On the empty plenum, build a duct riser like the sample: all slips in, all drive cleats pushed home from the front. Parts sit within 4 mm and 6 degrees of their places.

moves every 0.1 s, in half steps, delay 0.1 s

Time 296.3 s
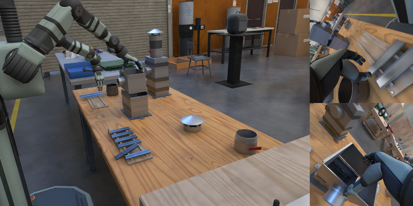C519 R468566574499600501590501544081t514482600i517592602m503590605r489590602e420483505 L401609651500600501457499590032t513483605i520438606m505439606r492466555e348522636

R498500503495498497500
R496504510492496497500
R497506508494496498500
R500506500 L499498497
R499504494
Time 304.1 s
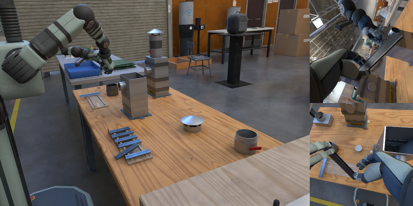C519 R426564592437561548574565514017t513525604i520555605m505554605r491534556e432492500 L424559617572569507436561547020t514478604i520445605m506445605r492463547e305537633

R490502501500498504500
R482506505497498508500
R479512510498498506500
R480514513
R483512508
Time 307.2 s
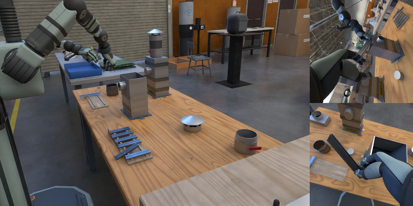C519 R433558583448577536585549518000t513533605i520545606m505544605r491536547e427484497 L404559623558581501434546559032t513484604i520438606m506439605r492466554e297548627

R585482467491488470500 L478570557508522531500
R589490469492488469500 L486578560508522529500
R592494471493488467500 L492582561508522529500
R592494471492488469500 L493584562509522530500
R594494472492486469500 L495586563508522531500
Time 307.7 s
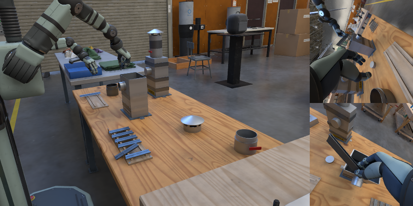C519 R458556575469592524593524526000t513533605i520545606m505544605r491536547e423480495 L398581640532595496439524576032t512484604i520438606m506439605r492466555e307532634

R593496474492486469500 L496584562508520529500
R588498473493488470500t501516494i498490496m500495498 L496582562509520527500
R580502475494490472500 L496576559509518527500
R554516482496494481500 L497562546508516521500
R524528489498496492500 L497544531505512515500
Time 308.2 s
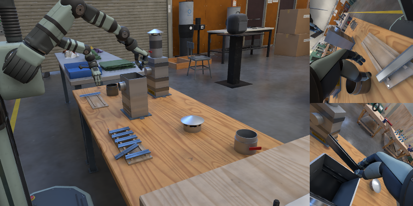C519 R481556569492599515593502535000t513533605i520545606m505545605r491536547e425482496 L396602656507600498450505587032t512484604i520438606m506439605r492466555e340521637

R506522494500498496500 L496522517504506509500e542514494
R498510496 L497508505
hold
hold
hold
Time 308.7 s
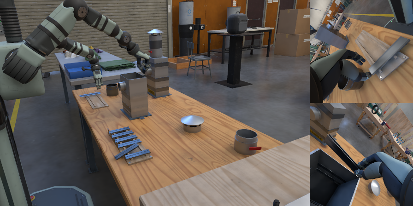C519 R484561568496599514593498537000t512533605i520545606m505545605r491536547e427484497 L396609660499600500456500590032t512484604i520438606m506439605r492466555e350524636

hold
hold
hold
R498500499494496494500 L497508498
R500500500486490489500 L498522499
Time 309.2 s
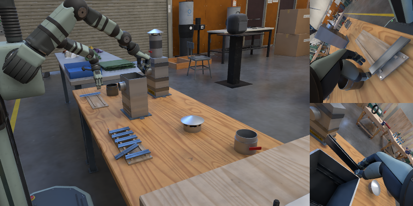C519 R485561568497599513593498537000t512533605i520545606m505545605r491536547e427484497 L396610660499600500455500590032t512484604i520438606m506439605r492466555e350524636

R500502500483488486500 L498532499
R498502499485490486500 L498536499
R498504499489494491500 L497530498503500499500
R498506496493498496500 L498518496t500498500i500503500m500502500
R498508496 L500506496t500495500i500506500m500505500
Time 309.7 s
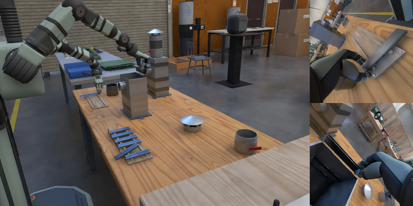C519 R485563568507600500589494545000t512533605i520545606m505545605r491536547e423484503 L395618661499600501455499589032t512484604i520438606m506439605r492466555e352530636

R499508497 L499502497i500506500
R499506497 Lt500495500i500507500m500505500
R498506499 Lt500496500i500502500m500505500
R496506500 Lt500501500m500506500
R496504500 Lt500495499i500505499m499502499
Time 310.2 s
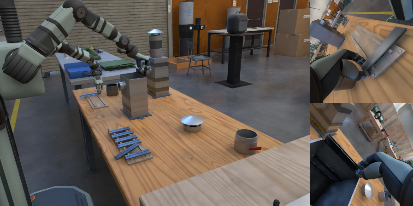C519 R485565568507600500589494545000t512533605i520545606m505545605r491536547e423485504 L396619661500600501455499589023t513480605i520444606m506445606r492466555e352532636

R498506499 Lt501487497i499509498m499504498r500500498
R499510497503498502500 Lt502479494i499511497m499506497
R500510496505500503500 Lt502478493i498511496m500508496r500500497
R500510493506500502500 Lt502478493i498512496m500509496
R497510493506500502500 Lr500500498
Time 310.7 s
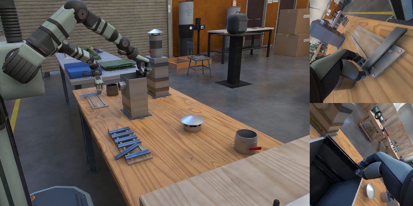C519 R485567568506600502589494545000t512533605i520545606m505545605r491536547e425486504 L396619661500600501455499589020t513478604i520446606m505446605r492466553e352531636

R499512494 Lr500500498
Lr500500498
R499500497 L499496497
Lt502479493r500500498
hold
Rt501512496i498492497m500495498 L499494497
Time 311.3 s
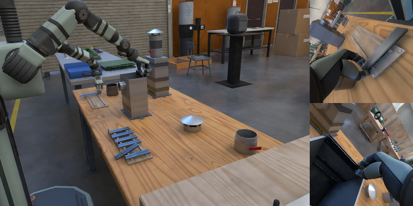C519 R485569568505600504589493545000t512533605i520545606m505545606r491536547e426487503 L396619661499600501455499589020t512478604i520446606m505446605r492466550e352531636

R498498496t500504499i500497499m500498499 L498478496r500499498
Rt500499500i500501500m500501500 L499456494
L504432486497496493500
Rt500499500i499501500m500501500 L508414477497492486500
Ri500501500m500501500 L513406465494488480500r500499499
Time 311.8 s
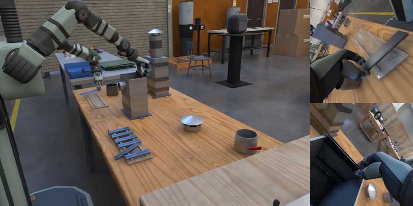C519 R485569568505600504589494545003t512532605i520547606m505547606r491536547e426487503 L396611660502600500454500589020t512478604i520446606m505446605r492465548e348525636

R498494496 L518402457493484474500
R499478497t500496500i500504500m500504500 L521402452492482471500e406496502
R498456499502500501500t500493499i500508499m500507499r500499504 L522402450491480470500
R487432501502502504500i500507499e490478486 L521406452491480470500
R472418506504506509500t500495500r500499504e483472486 L522408450492482469500
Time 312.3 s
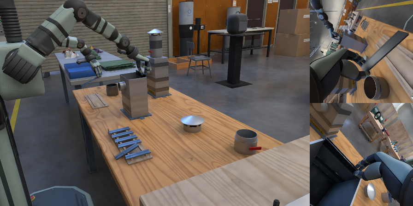C519 R485564568505600505589494545009t512529605i520550606m505550606r491536547e425485502 L403585649526597497443518580020t512478604i520446606m505446605r492464547e323519636

R453422515510510518500r500499505e476474489 L523418449492482469500
R434438522513512525500 L522432450491482470500
R423458527512514529500r500499504 L524444451491482470500
R420478529514516530500 L525454450492480469500
R417492530516518531500 L523462449492480469500
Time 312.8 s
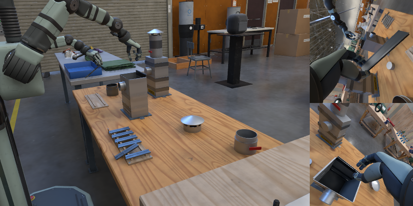C519 R470546574487598513593507537019t512523605i520555605m505554605r491534554e419478498 L410563636554584497438541567020t512478604i520446606m506446605r492464547e306533633

R415498529516518531500 L523466449492482469500
R416500527514516530500 L523470449492482469500
R418502528513516532500 L521472452492482471500
R417508530516516531500 L518476461493486477500
R415516529516516531500 L511482471495490482500
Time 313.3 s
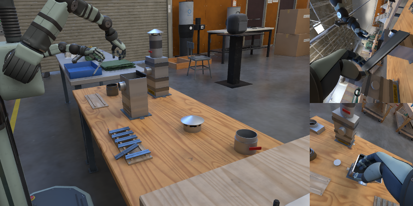C519 R446545583463588530592531524019t512523605i520555605m505554605r491534555e419477496 L418554624575566504442563552020t512478604i520446606m506446605r492464547e300546629

R419532527514514530500 L506490483498494489500
R427546525513514527500 L503496492
R443548518510510521500 L500498496499500497500
R462542511506506513500
R478526505503504507500 L498498496500500500500
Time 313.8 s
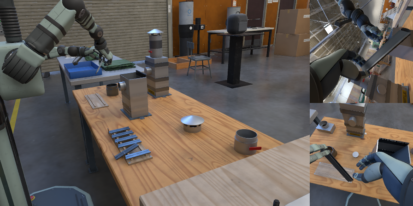C519 R425554591447571546584552517019t512523605i520555605m505554605r491534555e425483498 L420551620581559507446569547020t512478604i520446606m506445605r492464547e299548628

R490510501503502502500
hold
R500500496500500500500 Lt504479493
hold
R499498497
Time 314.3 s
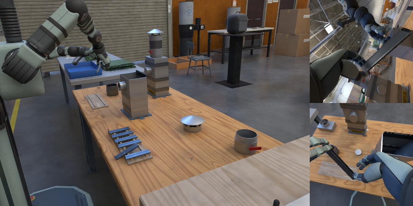C519 R422557592445568548582554516019t512523605i520555605m505554605r491534555e427485499 L420551620581559507446569547020t512478604i520446606m506445605r492464547e299548628

R497500498
R490506501502502501500
R483514504502504504500
R480520509502504504500
R480522513
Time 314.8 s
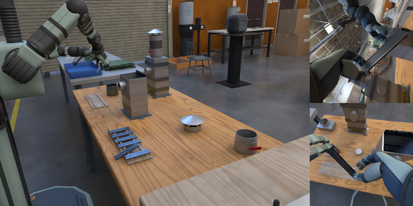C519 R421559593445568549582555515019t512523605i520555605m505554605r491534555e427486500 L420551620581559507446569547020t512478604i520446606m506446605r492464547e299548628

R484518511
R488510507t500503500i500499500m500499500
R494506501t500506500i500496500m500495500
R497502498t500506500
Rt500506500i500496500m500495500
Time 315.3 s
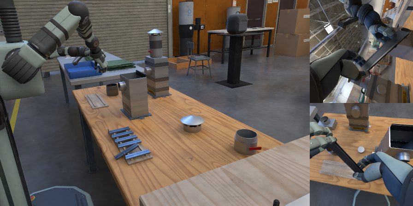C519 R417563596445567550582556515017t512525605i520555605m505554605r491534555e426488504 L420551620581559507446569547020t512478604i520446606m506446605r492464547e299548628

Rt500506500i500495500m500495500
Rt500506500m500495500
Rt500506500i500495500m500495500
Rt500501500i500495500m500499500
Rt500501499i500495500m500500499
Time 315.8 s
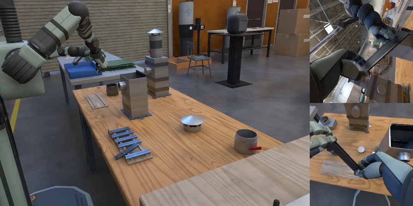C519 R417564596445567550582556515002t512532605i520548605m505547606r491534555e426488505 L420551620581559507446569547020t512478604i520446606m506446605r492464547e299548628

Rt501508497i499498499m500497498
Rt501514495i499497498m499494497r500500498
Rt502519493i498495497m499492497 Lt502484496i499509497m499507498
Ri498493497r500500497 Lt501495499i500503499m500502499
Rt502517494 L498496496t500501500i500499500m500499500
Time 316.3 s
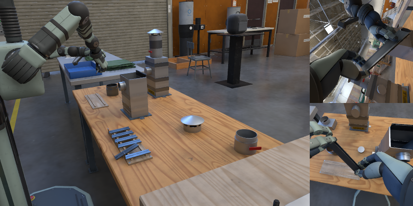C519 R417564596445567550582556515000t512534605i520546605m505546605r491534554e426488504 L420551620581559507446569547020t512478604i520446606m505446605r492464547e299548628

Rm500492496r500500498
Rm500491496r500500498 Li500499500m500499500
Lt500501500i500499500m500499500
R500500496r500500498 L497496498t500502500i500497500m500497500
R510506492499498497500 L485488498t500506500i499492500m500493500r500501502
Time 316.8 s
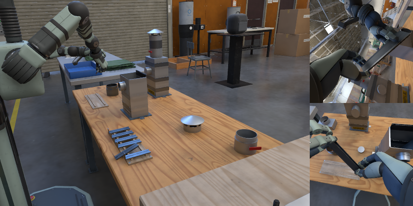C519 R417564596445567550582556515000t512534605i519546605m506546606r491534551e426488505 L420551620581559507446569547024t512480605i520444606m506443605r492464547e299548628

R521510482499496494500r500501498 L473480494t500506500r500501504
R514500456495492485500 L467476493t500503500i500495499r500500505
R504488434491490477500 L467476493r500501505
R511482427489488472500t500516494m499493496r500501498 L477482495r500501504
R525480428489484469500 Lr500501504
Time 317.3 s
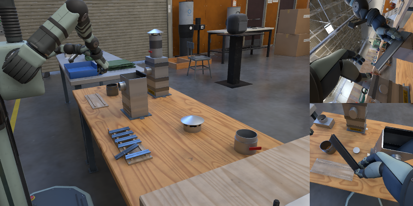C519 R420565589449573546585549517000t513534605i519547606m506545605r491535549e425484500 L414547620581559507446570547037t512486605i519436605m506437605r492465551e295553625

R548480436488484471500
R564482444488484471500
R575482450488484471500e497484472
R581480452487484468500e499488476
R584482454487486468500
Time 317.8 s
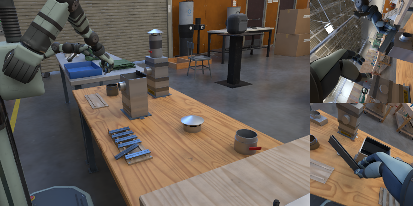C519 R435560571469590529593524527000t513534605i519547606m506545605r491535547e422476489 L413546619581559507446569547036t512485605i520436605m506437605r492466555e295554624

R586482455489486469500
R582484457488484471500
R575488460489486472500
R552506471494490480500
R527524484498496489500
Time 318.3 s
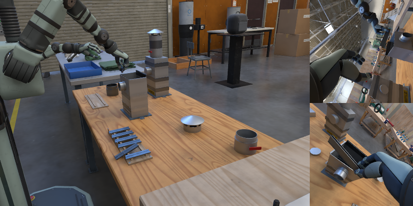C519 R459557559493599515592500539000t513534605i519547606m506545605r491535547e422474484 L413546619581559507446569547036t512485605i520436605m506437605r492466556e295554624

R510524492
R502512497
R498502496500500500500
hold
hold
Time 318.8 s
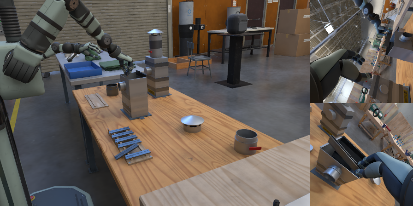C519 R463561557498599514591497541000t513534605i519547606m506545605r491535547e424476484 L413546620581559507446570547036t512485605i520436605m506437605r492466556e295554624

hold
R498500499497492498500
R498502499494484498500
R498504499492480497500
R498504499492482497500
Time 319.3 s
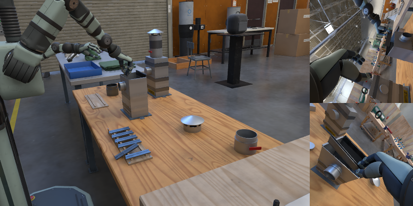C519 R463561557498599512589497545000t513534605i519547606m506545605r491535547e424476484 L413546619581559507446569547036t512485605i520436605m506437605r492466556e295554624

R498504499492488497500
R498506499494496498500t499516494r500501500
R498508499
R498508496
R498506496
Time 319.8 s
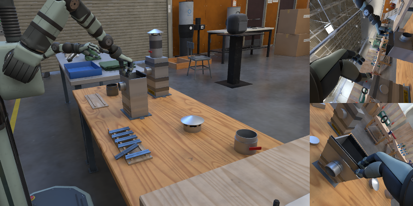C519 R462564557499600505584499554000t512534605i519547606m506545605r491536547e424476486 L413546619581559507446569547036t512485605i520436605m506437605r492466556e295554624

R499506497
R498506499
R497504501
R498506499
R499508497503500499500
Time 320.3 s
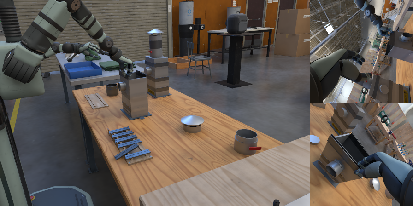C519 R462565557499600505584499554000t512534605i519547606m506546605r491536547e425477487 L413546619581559507446569547036t512485605i520436605m506437605r492466556e295554624

R499512494506500502500
R500512493507500504500
R500510496
R499506497503500502500
hold
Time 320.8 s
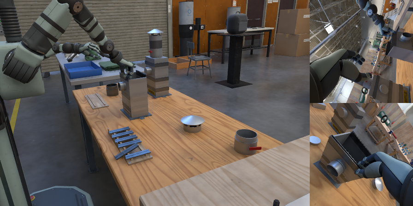C519 R462569557497600508584498554000t512534605i519547606m506545605r491536547e427479485 L413546619581559507446569547036t512485605i520436605m506437605r492466556e295554624

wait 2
Rt500512496i500494498m499494497
Rt500504499i500498499m500498499
Rt500499500i500501500m500501500
hold
Rt500499500i499501500m500501500
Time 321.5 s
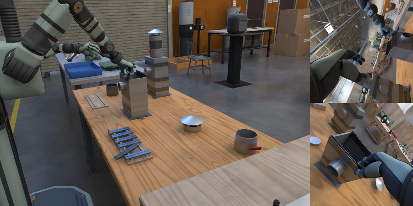C519 R463569557496599509584498554001t512533605i520548606m506546605r491536547e428479485 L413546619581559507446569547036t512485605i520436605m506437605r492466556e295554624

R498496496i500501500m500501500
R498480496t500497500i500503500m500503500
R499462497t500493499i500507499m500507499r500499502
R499444497t500493499m500507500r500499504
R499434497i500504500m500504500r500499504
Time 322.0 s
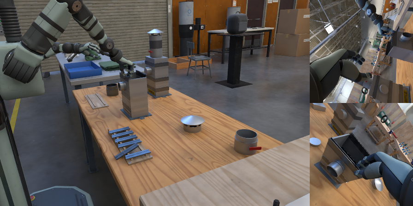C519 R462565557496599509584498554008t512530605i520551605m506550605r491536547e426477484 L413546619581559507446569547036t512485605i520436605m506437605r492466556e295554624

R499436497i500500501r500499505
R499448497r500499504
R499468497i500498500m499500500r500499504
hold
hold
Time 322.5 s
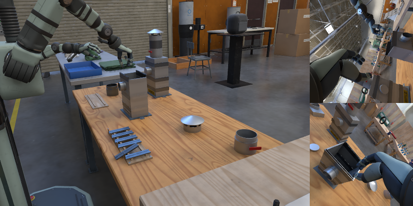C519 R462551557496599509584498554017t512525604i519554606m506554605r491534554e421472479 L413546619581559507446570547036t512485605i520436605m506437605r492466556e295554624

hold
hold
B500501499
B500506493
B501516482
L497500501 B502528468
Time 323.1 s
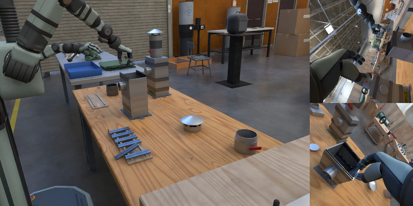C519 R462551556496599509585498553016t512525604i519553605m505554605r491534555e420472480 L413546619581559506446569548036t512485605i520436605m506437605r492466556e295554625

B502539456
B503546448
B504552441
B505555437
B505555436
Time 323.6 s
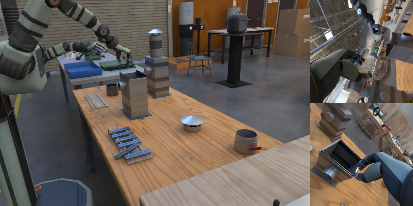C519 R461551556498599510592498538016t512525604i519553605m505554605r491534555e407472487 L424546626581559492455570556036t512485605i520436605m506437605r492466556e309554652

B505554439
B504550444
B503543451
B502533461
R498498492 B501523473
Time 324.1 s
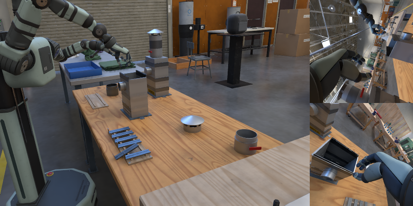C519 R460551555500600510599498516016t512525604i519553605m505554605r491534555e392472500 L440546632577559474469570565036t512485605i520436605m506437605r492466556e333553682

B501512486
hold
hold
hold
hold
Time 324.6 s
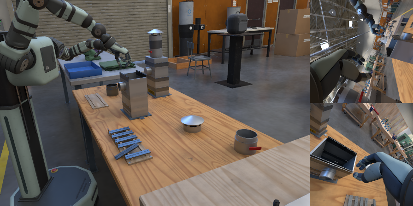C519 R460551553501599510599498511016t512525604i519553605m505554605r491534555e388472502 L443546631575559470472569567036t512485605i520436605m506437605r492466556e340553688

hold
hold
hold
hold
hold
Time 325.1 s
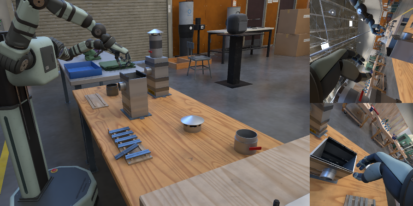C519 R460551554501600510599498511016t512525604i519553605m505554605r491534555e389472503 L443546632575559470472570566036t512485605i520436605m506437605r492466556e340554688

L499500502500498500500m500499500
L503508518498492506500t500504500i500496500m500496500
L506518535498486511500t500507500i500493500m500492500
L510528551496480517500t501510500i500490500m500490500
L513534565496474521500t501512500i500489500m500489500
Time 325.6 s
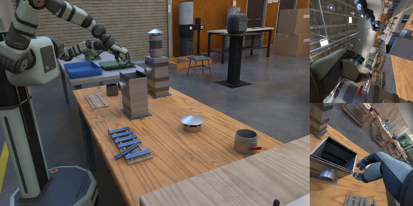C519 R460551554501600510599498511016t512525604i519553605m505554605r491534555e389472503 L444547635575561473467569565040t512487605i520435605m506434605r492466556e338554688

L516538572496470521500t500512500i500489500m500489500
L517538573496470521500t500512500i500489500m500488500
L516538572495470523500t500511499i500489500m500488500
L516538572495470523500t500508499i500492500
L516538575496470521500
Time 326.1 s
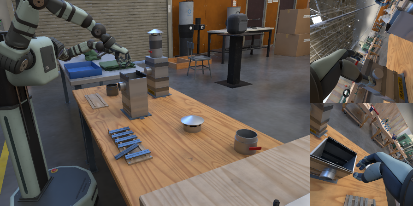C519 R460551554501600510599498511016t512525604i519553605m505554605r491534555e389472503 L448560657565575489437561547077t512506605i520416605m506416606r492466556e336554688

L516538575497470524500i500499500
L517538573497470524500
L516538575496470521500
L516538575496470521500
L516540575495470523500
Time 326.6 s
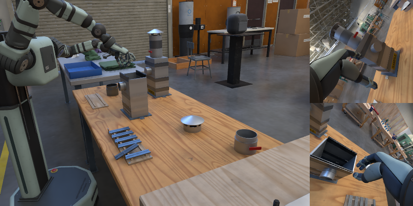C519 R460551554501600510599498511016t512525604i519553605m505554605r491534555e389472503 L453571678549587502415547523081t512510603i520412605m506411605r492466556e340548690

L516538575495470523500
L516538575497470524500
L516538575497470524500
L516538575496470521500
L517538577496470521500
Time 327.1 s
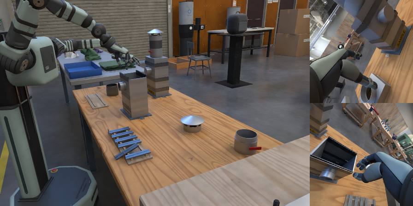C519 R460551554501600510599498511016t512525604i519553605m505554605r491534555e388472503 L457583700526596507404527495081t512510603i520412605m506411605r492466556e352536692

L517538577497470524500
L516538575498470522500
L515534569497472519500
L512526555498478515500
L509518539498484511500
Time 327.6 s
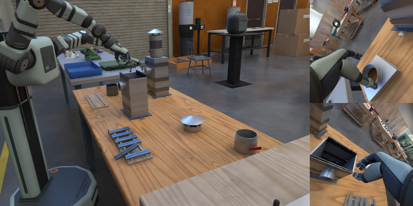C519 R460551554501600510599498511016t512525604i519553605m505554605r491534555e388472503 L461595721504600507406506467081t512510603i520412605m506411605r492466556e374524686

L503508521500490507500
L498502506
hold
L496496500
hold
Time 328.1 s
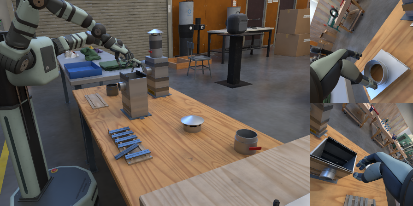C519 R460551554501600510599498511016t512525604i519553605m505554605r491534555e388472503 L463598727497600506409500460081t512510603i520412605m506411605r492466556e384525682

hold
L493510500
L489524502500498500500
L489538502
L493540500
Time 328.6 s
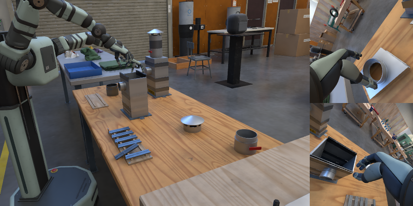C519 R460551554501599510599498511016t512525604i519553605m505554605r491534555e388472503 L462601728497600506409500459081t512510603i520412605m506411605r492466556e383526682

L494534498
L497522498
L498510496
hold
hold
